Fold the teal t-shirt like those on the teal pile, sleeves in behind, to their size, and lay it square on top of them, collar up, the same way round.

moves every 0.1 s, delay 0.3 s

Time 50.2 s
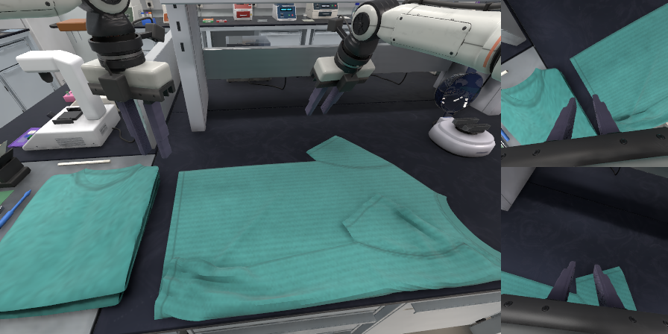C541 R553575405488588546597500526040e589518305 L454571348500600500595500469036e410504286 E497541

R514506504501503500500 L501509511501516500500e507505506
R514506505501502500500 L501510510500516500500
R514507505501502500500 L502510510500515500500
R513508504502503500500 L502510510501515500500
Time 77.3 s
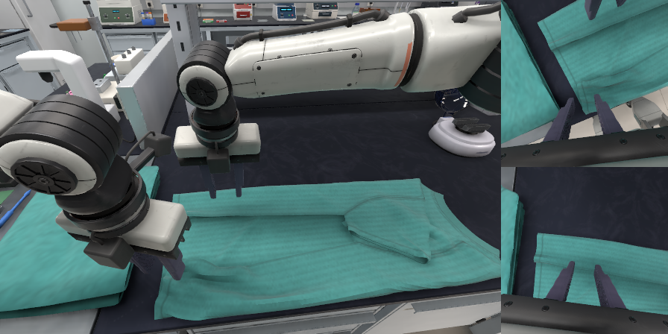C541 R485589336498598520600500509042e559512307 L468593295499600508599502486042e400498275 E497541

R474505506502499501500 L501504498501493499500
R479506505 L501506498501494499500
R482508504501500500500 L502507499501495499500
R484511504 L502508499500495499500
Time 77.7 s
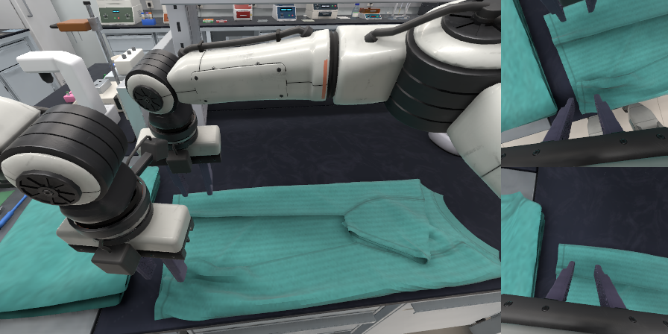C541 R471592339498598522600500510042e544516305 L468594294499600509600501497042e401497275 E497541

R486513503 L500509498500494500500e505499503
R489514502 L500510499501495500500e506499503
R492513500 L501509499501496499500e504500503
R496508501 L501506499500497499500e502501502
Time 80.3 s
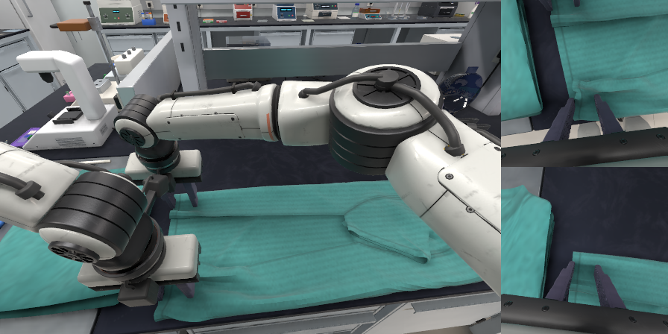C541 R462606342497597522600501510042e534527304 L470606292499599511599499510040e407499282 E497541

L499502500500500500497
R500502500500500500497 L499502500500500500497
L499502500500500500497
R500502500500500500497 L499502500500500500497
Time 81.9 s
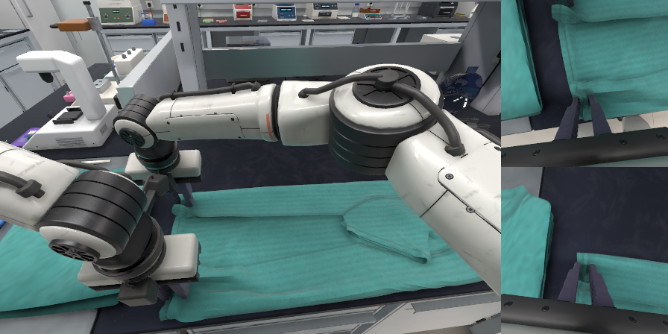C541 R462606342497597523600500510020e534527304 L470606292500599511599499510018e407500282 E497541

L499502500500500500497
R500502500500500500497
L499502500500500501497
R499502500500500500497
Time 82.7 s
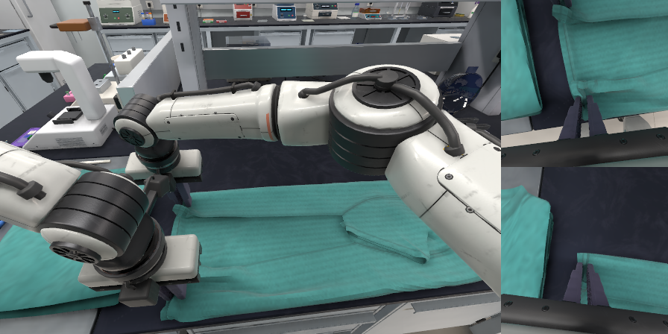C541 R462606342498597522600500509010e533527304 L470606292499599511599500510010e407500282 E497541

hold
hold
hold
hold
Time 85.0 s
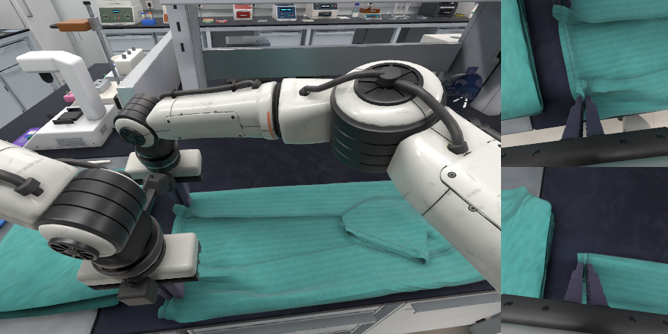C541 R462605342496597522599502511008e535526304 L470605292500599510599499510006e406499281 E497541

R497485501500499504500 L498486501499500501500
R497485501499499504500 L497485501499500500504
R496485500499499505500 L496483501499500500500e492494488
R494483501499499506500e508492501 L494483501499500500500e492494487
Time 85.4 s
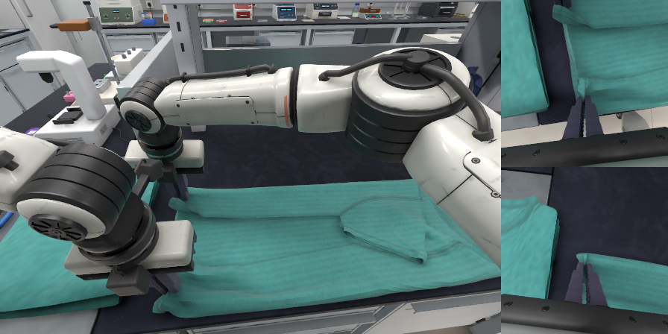C541 R461598343490597522599508512007e539523305 L469599292499600509599500510005e403497278 E497541

R493481501498499506500 L493482501499500500500
R493481501498499506500 L492481501498500500500
R492482501498498507500 L491481501
R491480500498498507500 L491481501
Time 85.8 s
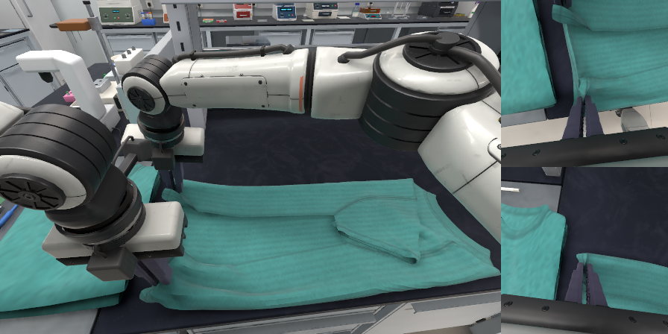C541 R459591343481596520598516513007e542520306 L467591293500600508599500510006e399495272 E497541

R490480501498499507500 L491480501499500500500
R490480501498499507500 L490480501498500500500
R491481500498498507500 L490481501
R491481501498498507500 L491482501
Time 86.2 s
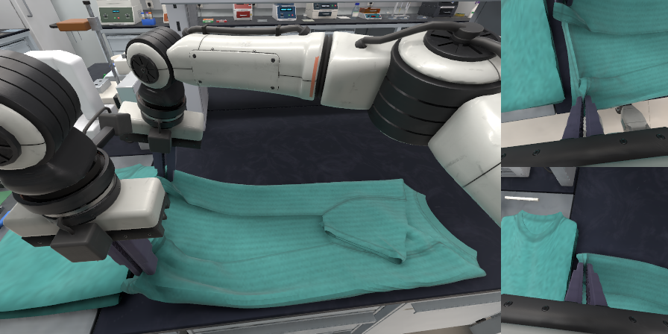C541 R455582343471594516595526515007e545519306 L463582293500600506599499510006e394495266 E497541

R491482501498499506500 L492482500499500501500e495497490
R491483500498499506500 L492483500e496497491
R492483500499499506500 L492483501499500500500e496498491
R493483501499499506500 L492483501499500500500
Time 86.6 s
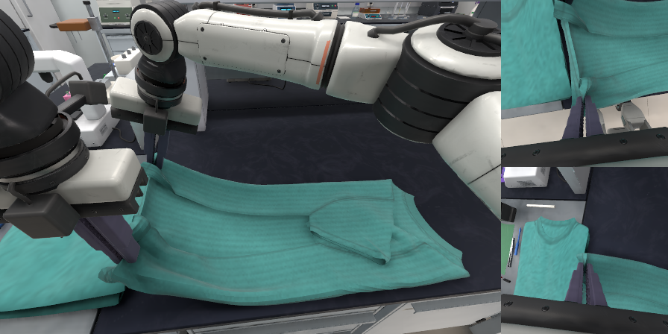C541 R451574343462592512592536516007e546519306 L459573293500600504599500510006e390495261 E497541

R492483501498499506500 L492483500499500500500
R492483501498499505500e499495498 L493484500499500500500
R492484500499499505500 L493484501
R493483500499500505500 L492484501499500500500
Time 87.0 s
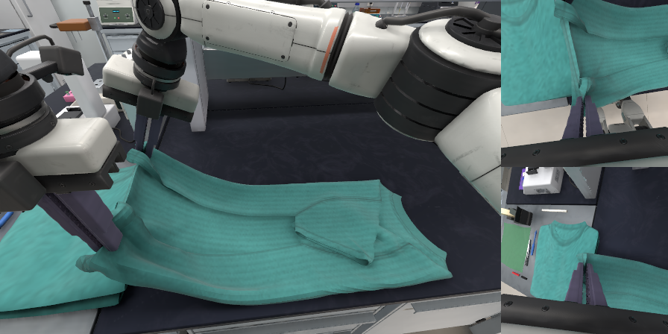C541 R448566343454588509588544516007e546518306 L455566293500600503599500510006e388495257 E497541

R493484500498500505500 L493484500
R493484500498499505500 L493484500
R493485500498499505500 L493484500499500501500
R492485500498499505500 L493485500
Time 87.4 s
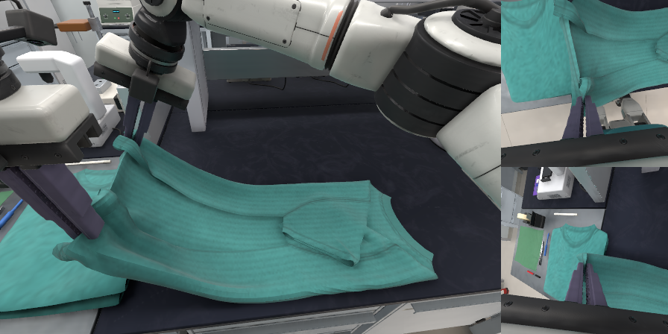C541 R444558343447584506584552515007e546517306 L452558293500600502600499510006e387495255 E497541

R492485501498499505500 L493485501
R493485501499500505500 L492485501
R493486500499500505500 L493486500
R496491500 L496492499
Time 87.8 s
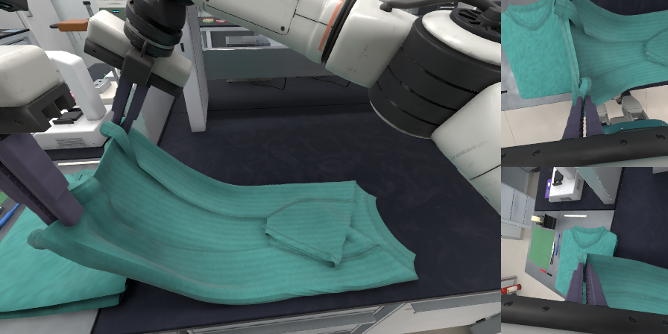C541 R441552343441581503580558515007e544517305 L449552294500600501600500510006e386495253 E497541

L499498500e501497497
L500500500499500500500
hold
hold
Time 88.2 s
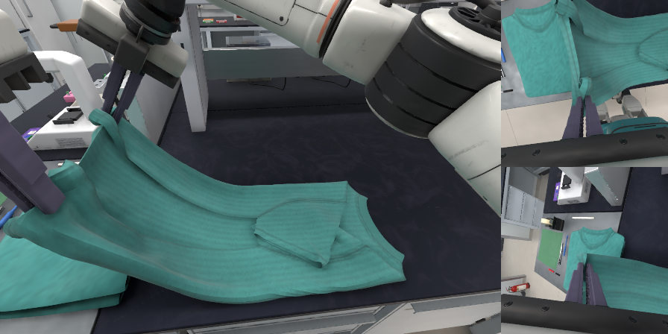C541 R439548343438578502578561514007e543516305 L447548293500600500600500510006e386494251 E497541

R500500500
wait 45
R500498500 L500498500
R500492500e499491499 L500493500e500493499
R500484500e499483499 L500485500e500485499
R500478500e499479499 L500478500e500480500
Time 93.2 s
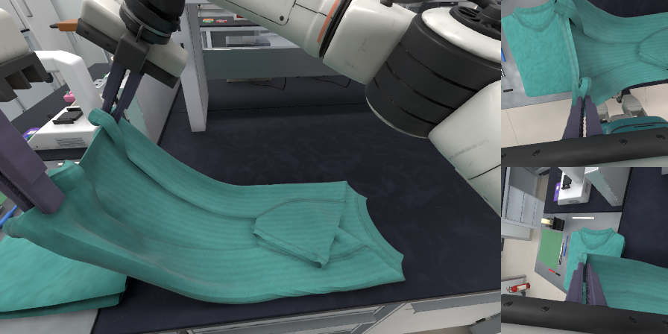C541 R439548343438578503578561514006e543516305 L447548293500600500600500510006e386494251 E497541

R500476500e498478499 L500475500e500479500
R500478500e499479499 L500478500e500479500
R500479500e499480500 L500480500e500480500
R500481500e500480500 L500481500e499481500
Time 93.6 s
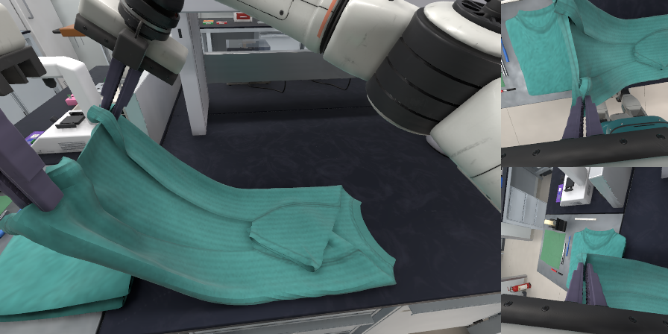C541 R439547344438578502578561514006e542514304 L447547294500600500599500510006e386492251 E497541

R500481500e500481500 L500481500e499481500
R501481500e500481500 L500481500e500481500
R500482500e500481500 L500481500e500481499
R500485500e501483501 L500484500e499482500
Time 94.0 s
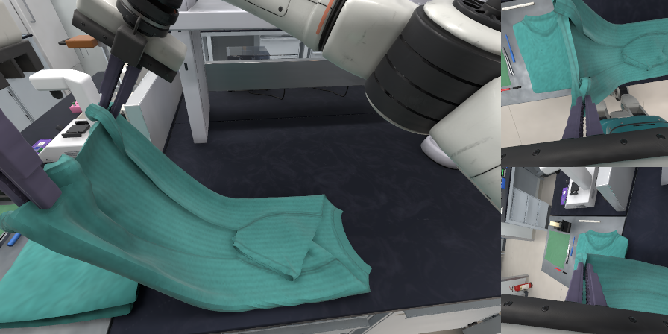C541 R439546343438578502578561514006e542514304 L447546294500600500600500510006e387492251 E497541

R500490500e502487502 L500491500e498486500
hold
L500500500
hold
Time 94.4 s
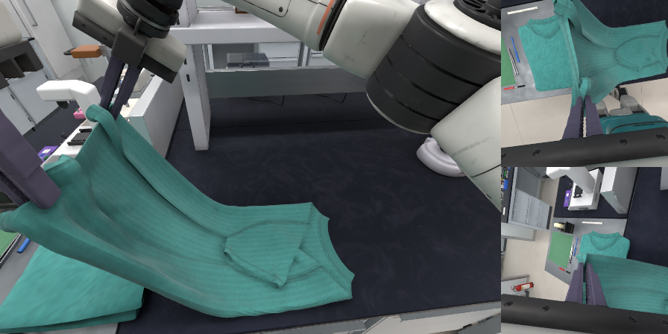C541 R439547343438578503578561514006e543515305 L447547294500600500600500510006e386493251 E497541

hold
hold
hold
hold
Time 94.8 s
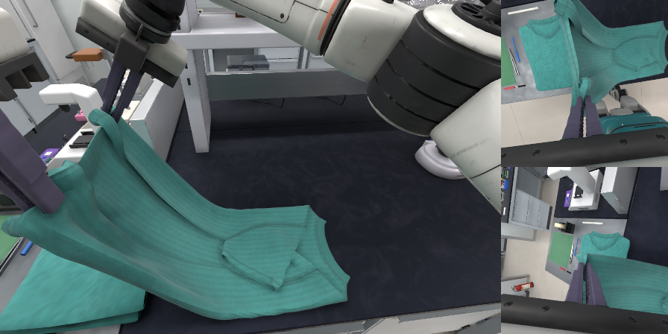C541 R439548344438578503578561514006e543516305 L447548294500600500600500510006e386494251 E497541

hold
hold
hold
R500500500
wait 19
R499500500 L499499500
R492499500499499504500 L492498499
R484497499499499508500 L484497499
R482497499499499508500 L482498499
R484498499499499508500 L484498499
R488499500499499507500 L488498499
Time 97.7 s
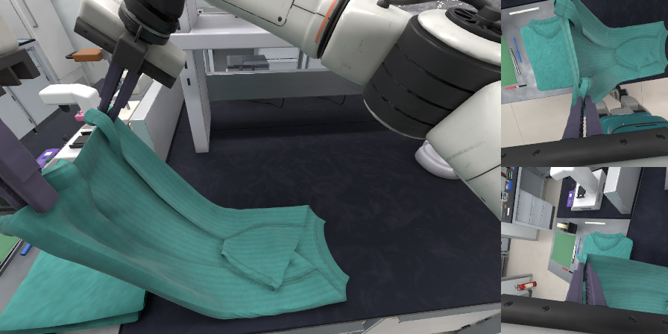C541 R436547343434575501574566514006e542518305 L443547293500600500600500510006e384496250 E497541

R491498500500500505500 L491499500
R493499500500500504500 L493500500
R496500500 L496500500
R500500501 L500500500
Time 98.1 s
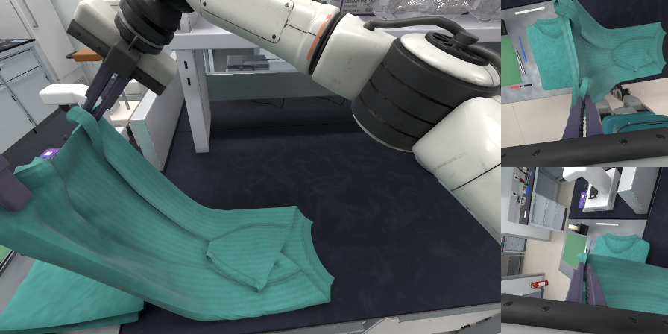C541 R430547343427568499567573514006e541521306 L438547293500600500600500510006e381499247 E497541

R503501500500500499500 L503501500
R507503501500500497500 L507503501
R510504501500500495500 L510504501
R514505502501501494500 L513505501
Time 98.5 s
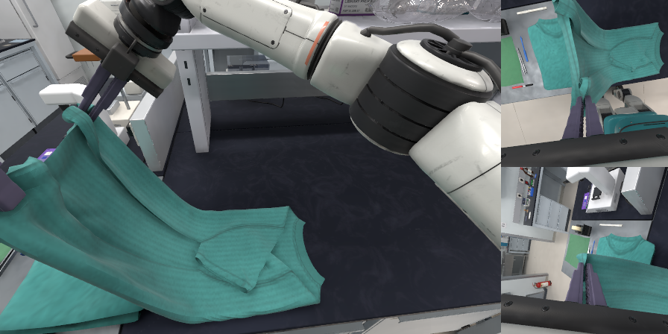C541 R430547343426567499566573514006e541522306 L437547293500600500599500510006e381499247 E497541

R516506502501501493500 L515506501
R518507501500500493500 L518506502e508491506
R518507502500501492500 L519507502
R520508502501501491500e505490499 L520508502
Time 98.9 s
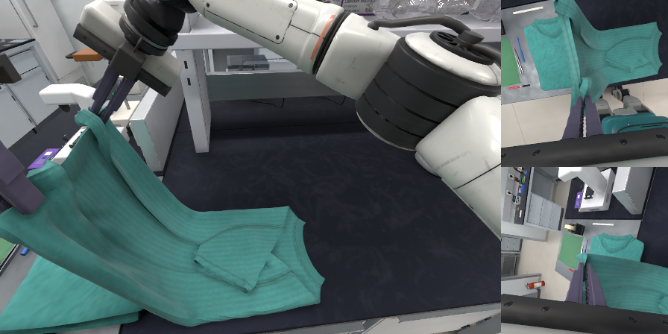C541 R435549344432573501573567515006e543520306 L443549294500600500600500510006e384497250 E497541

R521509502501501491500 L520509501
R521509502501501492500 L520509501501500499500
R520509501501500492500 L520509502
R519509501500500492500 L520509502
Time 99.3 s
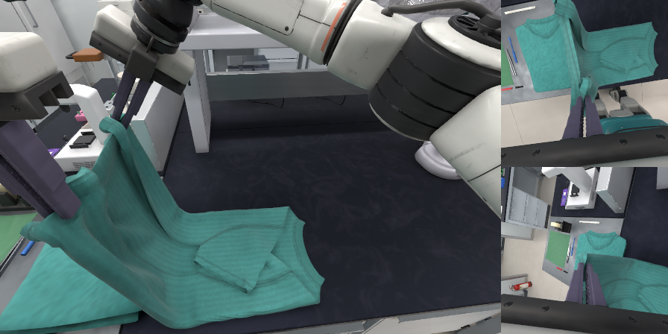C541 R444553345441581503580558514006e546517306 L451553295499600500600501510006e389493255 E497541

R519510502500501492500 L519509502
R518510502501501493500 L517509502
R517510501501501494500 L517510501e512495508
R517511502500501494500 L517510501e513494508
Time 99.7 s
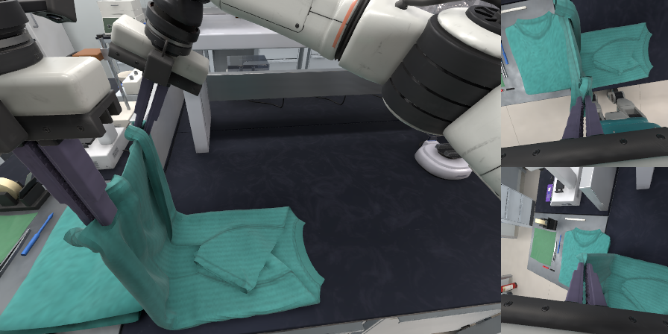C541 R453558346452588504587547514006e548516306 L461558296500600500599500510006e394490260 E497541

R517511502500500493500 L517511501
R517512502500500493500 L517512502
R518513501500501494500e507499501 L518513502
R519514501500501494500e508498501 L518513502
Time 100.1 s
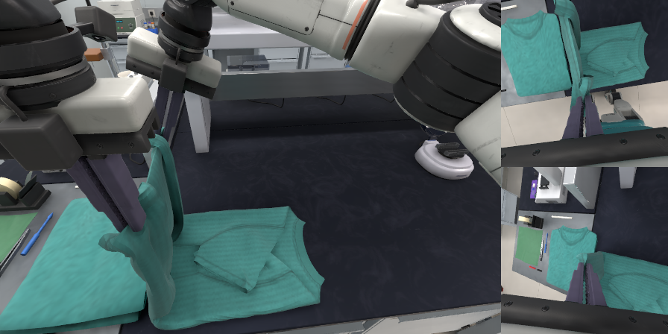C541 R460562347460591505591539514006e551516307 L467562296500600501599500510006e399488265 E497541

R518514502500500494500e506499500 L518514501
R518514502500500494500 L518514501
R518515502500501494500 L518515502
R518515502500501495500 L518515502
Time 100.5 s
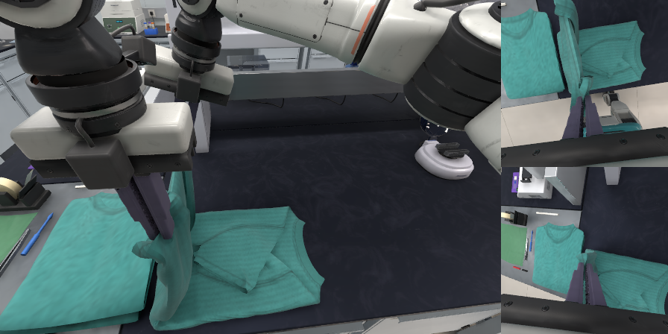C541 R468568347468595506594531513006e554516307 L475568297500600501599500510006e406487270 E497541

R518516501500500496500 L518515502
R519516501500500496500 L518515502e519500511
R518516502499500496500 L518516502e519500510
R518516502 L518516501e519502511
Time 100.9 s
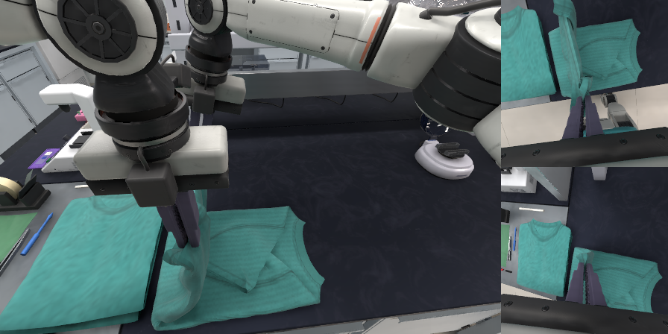C541 R476574348475597506596524512006e558517308 L483574298500600500599500510006e414487276 E497541

R518517501500500498500 L518516501500500499500e518503511
R518517501500501498500 L518516502
R518517502500501498500 L518517502
R518517502499500498500 L517518502
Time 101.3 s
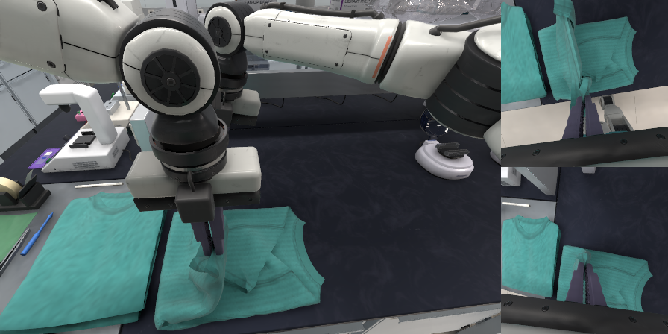C541 R484582349479598506597520512006e564520309 L491582299500600500599500510006e423488281 E497541

R518518502499500498500 L517518501
R517519501500500498500 L518518501
R517519501500500498500 L518519501
R518520501499500498500 L518520501
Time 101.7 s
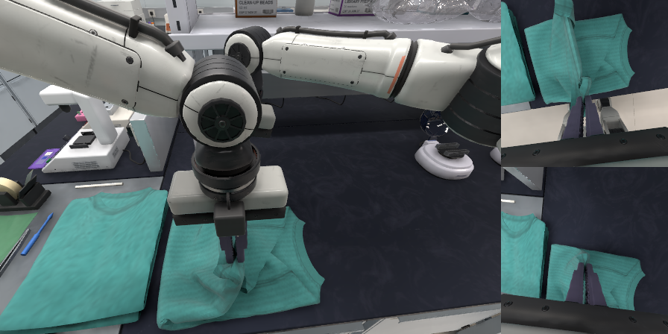C541 R492590350482598505598517511006e569523310 L499590300500600500599500510006e432491286 E497541

R518520501e512506499 L518520502e522508507
R518520502 L518520502e523509506
R518521502499500499500 L518520502e521511507
R518522502 L518521501e521512507
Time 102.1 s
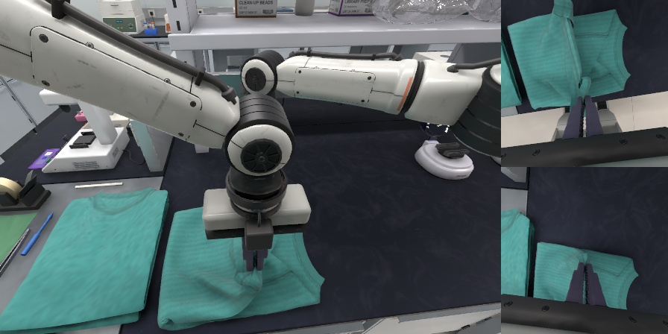C541 R501600351485599504598515511005e575527310 L508599300500600500599500510006e441495290 E497541

R517520502 L516520502e519512505
R510512500 L510512501
R503503500
hold
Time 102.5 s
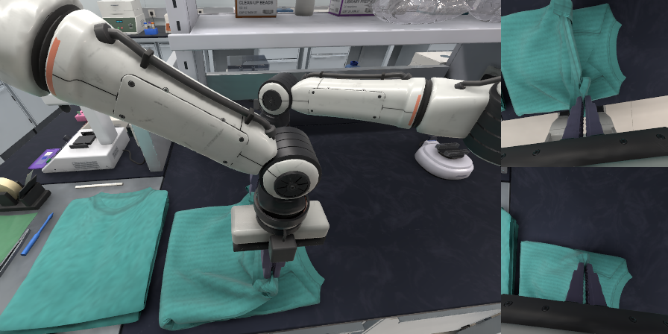C541 R508608352485599503598514511005e580531309 L515608301500600500599500510006e451500293 E497541

hold
hold
hold
hold
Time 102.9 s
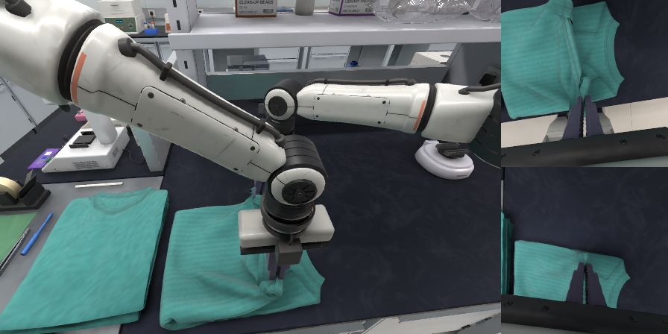C541 R508608352485599504598514511005e581531309 L515608301500600501599500510006e452501294 E497541

hold
R503504500 L503504500
R506507500499500499500 L506508500
R508510500 L508510501
R508511500499500499500 L508510502
R509513500499500499500 L509512501
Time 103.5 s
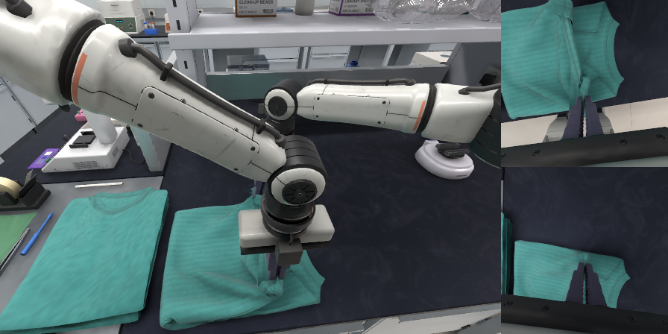C541 R509609352485599503598514511005e581532309 L516609301500600500599500510006e453502294 E497541

R511514501 L511513501
R511514501499500499500 L511514501
R511514500 L511514501e511514504
R511514501499501499500 L511514501e507520507
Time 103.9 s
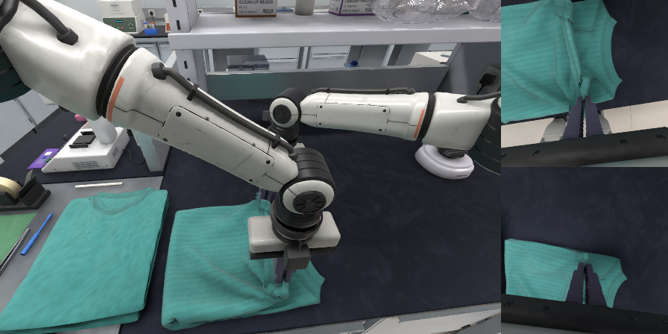C541 R513615352487599502599513511005e583535309 L520614302500600500599500510006e458506295 E497541

R511514501499500499500 L511514501e504524508
R510513501499500498500 L510513501e502524507
R509512501 L509511501e502520505
R508510500499500499500 L508509501e502518504
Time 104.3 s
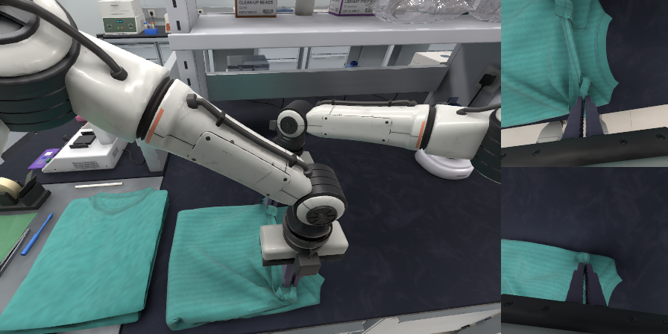C541 R518621352488599500599512510005e585538309 L525621302500600500599500510006e461515298 E497541

R507508500 L507508501e502515503
R504505500 Le502507501
hold
L500500500
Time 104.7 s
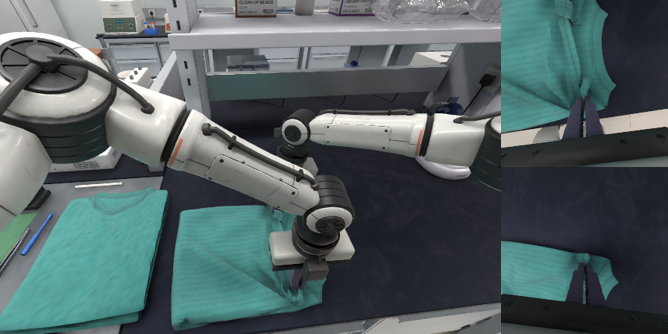C541 R521626353489599499599511510006e586540308 L529625303500600500599500510006e462523300 E497541

hold
R500501500500500499519 L500501500500500500518
R500501500500500498500 L500502500
R500501500500500497500
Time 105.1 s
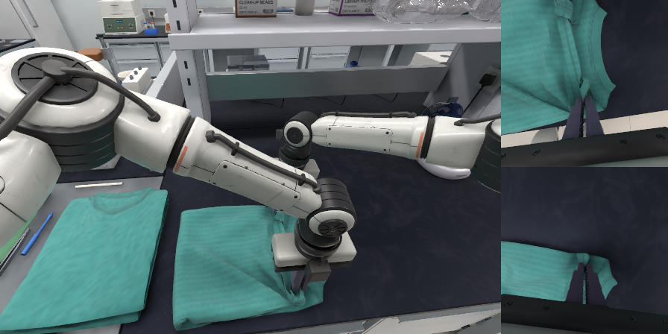C541 R522626353489599499599511510006e586540308 L529626303500600501599500510006e463523300 E497541

R500501500500500497500 L500501500
R501501500 L501501500
R504500500500500498500 L504501500
R508501501500500498500 L508501500500500499500
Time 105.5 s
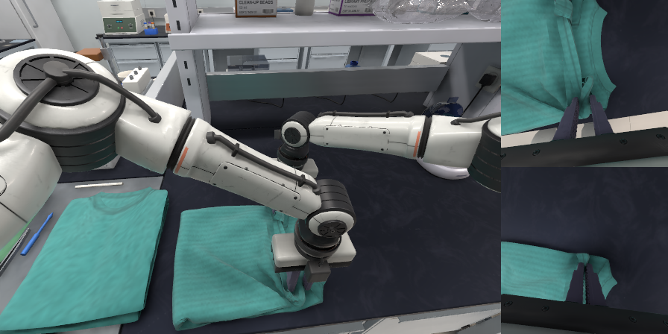C541 R522627353492600499599508510022e584540309 L529626303500600501599500510024e463524300 E497541

R509501501500500498500 L510501500500500498500
R510502501500500497500 L510501500500500498500e501508501
R509501501 L509500500500500498500e499510502
R509500501500500498500 L509500500500500498500e502508501
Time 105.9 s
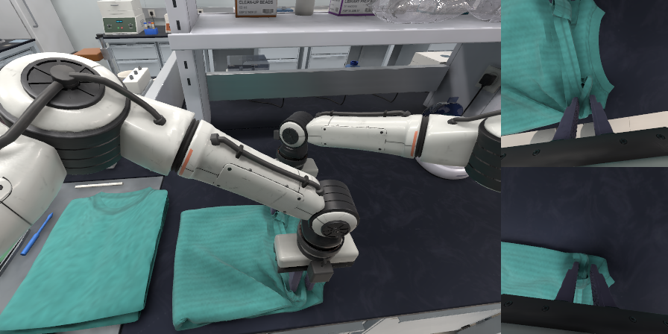C541 R524627353495600499599505510025e585540309 L531627303501600500599499510024e464525300 E497541

R510500501 L510500501500500498500e503506500
R510501501500500499500 L511500500500500498500e502506500
R511500501 L510500500501500498500e504502499
R510500501501500499500 L510500500501500497500
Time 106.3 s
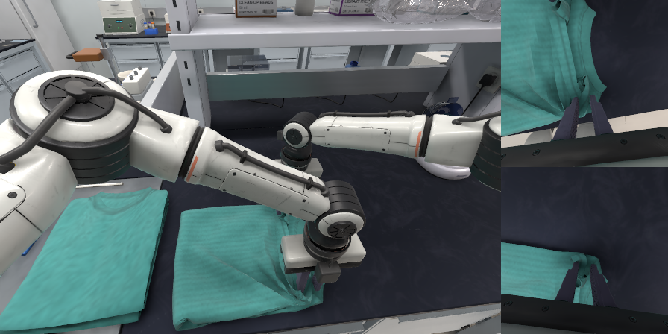C541 R528627353498600499599502510025e586539308 L536627303504600500599496510024e465529300 E497541

R510500501 L510500500
R509500501 L510500501500500497500
R508500501 L509500500
R507499500 L507499500500500498500
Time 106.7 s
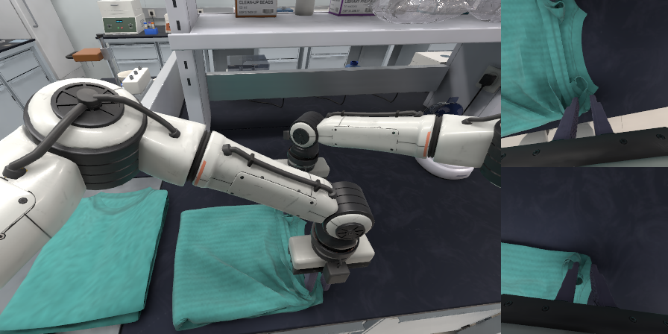C541 R533627354499600500599501510025e589539307 L540627303507600501599493510024e467530300 E497541

R506496500e502494499 L506496500500500498500e500500500
R505491501 L505492501e498497500
R504485500 L504486501500500499500e499491499
R503483500 L503483500500500499500e499489499
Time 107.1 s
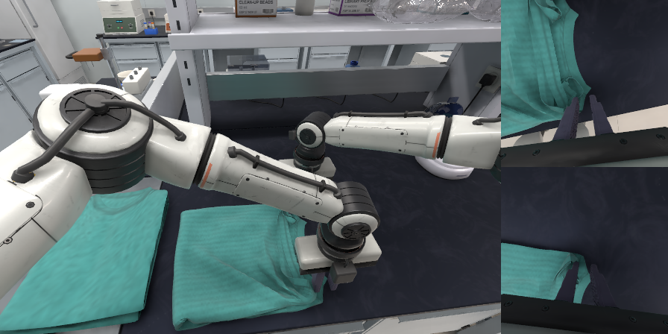C541 R536627354499600500599501510025e591538307 L544627303510599501599490510024e467530300 E497541

R502489500 L502489500e498495500
hold
R500500500
hold
